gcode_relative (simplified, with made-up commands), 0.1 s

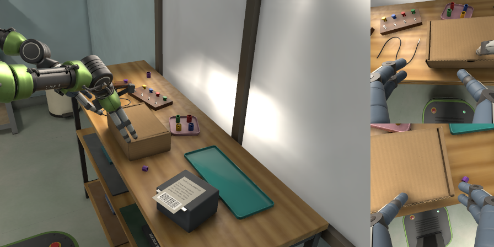R 416 -75 91, 36 -15 -92, -11 -99 11, 87, tips 0 -52 146, 12 53 147, -12 53 147. L 364 83 122, 68 9 -73, -5 -98 -17, 88, tips 0 53 146, 12 -52 147, -12 -52 146. Base. Camera 118 -989 682, 42 75 -51, 88 -47 3

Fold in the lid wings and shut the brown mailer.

T1 G91 G1 X0.1 Y-1.8 Z9.1 A-0.3 B-0.5 C0.4 S86.8
T1 M100 (thumb) 0.0 2.0 -0.1
T1 M100 (index) 0.0 -1.4 0.0
T1 M100 (middle) 0.0 -1.4 0.0
T2 G91 G1 X6.2 Y1.7 Z0.5 A-0.4 B1.6 C1.0 S86.8
T2 M100 (thumb) 0.0 -1.2 0.0
T2 M100 (index) 0.0 1.4 0.0
T2 M100 (middle) 0.0 2.4 0.0
